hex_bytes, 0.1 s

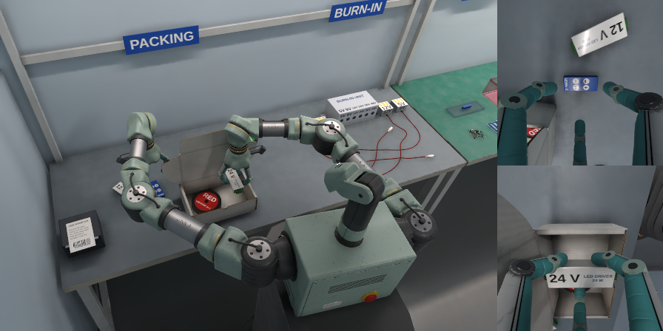R 17 1091 934, 0 100 0, -14 0 -99, 47, tips 0 -29 146, 25 13 145, -32 18 147. L -290 1105 950, 0 100 0, -87 0 48, 76, tips 0 46 147, 40 -23 146, -40 -23 146. Base. Camera 2006, 4 74 67, 100 -5 0

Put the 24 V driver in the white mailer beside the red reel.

8167F78A6803808806C68800800800800800800800800800800800800800800800767800800800800800800800800800800800800
